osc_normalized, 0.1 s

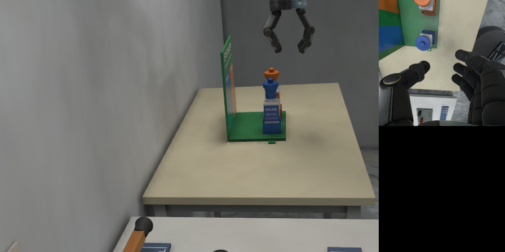R 709 87 1111, -2 0 -100, -91 -40 2, 50, tips 0 -38 176, 30 35 178, 0 35 178, -30 35 178. Base. Camera 141 1547 1465, 52 -77 -36, -85 -52 -10

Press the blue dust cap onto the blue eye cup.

done
